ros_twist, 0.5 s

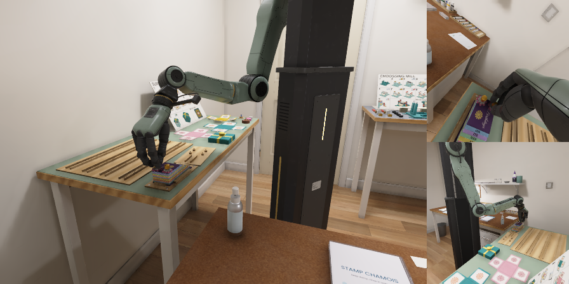R -30 541 74, 0 0 -100, -55 84 0, 4, tips 18 44 149, 32 66 150, 8 67 150, -13 50 70. Base. Camera -705 721 342, 84 -46 -30, -49 -87 -1

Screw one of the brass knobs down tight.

twist: {linear: {x: -0.002, y: 0.000, z: 0.000}, angular: {x: 0.01, y: 0.01, z: -1.13}}
gripper: {position: 0.000}
thumb: {thumb_x: 0.002, thumb_y: 0.001, thumb_z: 0.000}
index: {index_x: 0.000, index_y: 0.000, index_z: 0.000}
middle: {middle_x: 0.000, middle_y: 0.000, middle_z: 0.000}
ring: {ring_x: 0.000, ring_y: 0.005, ring_z: -0.003}
cmd_vel: {linear: {x: 0.000, y: 0.000}, angular: {z: 0.000}}
